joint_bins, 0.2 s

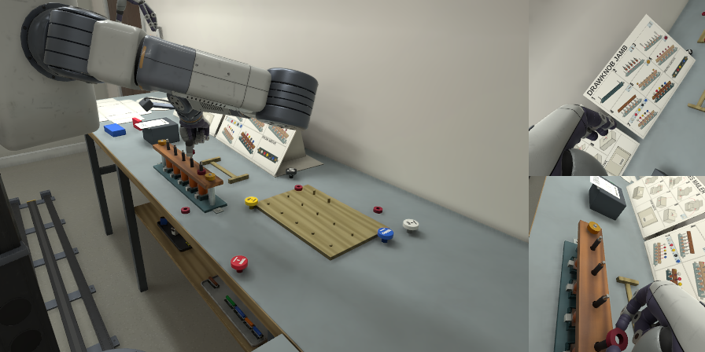R joints 69 43 -96 131 36 -59 51, 391 -38 119, 1 0 -100, 67 74 1, 9, tips 18 30 107, 18 62 108, 6 45 62, -10 42 56, -22 42 51. L joints 95 74 -64 96 105 -85 -14, 511 377 432, 0 0 -100, -77 64 0, 96, tips 15 12 123, 21 -106 124, 4 -106 125, -13 -107 122, -28 -104 102. Torso joints 805. Base. Camera -201 -862 509, 67 61 -42, 68 -74 -1

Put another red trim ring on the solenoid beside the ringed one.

127 127 128 126 127 129 128 0 128 128 128 128 128 128 128 128 128 128 128 128 128 128 128 128 128 128 128 128 128 128 255 128 128 128 128 128 128 128 128 128 128 128 128 128 128 128 128 128 128 128
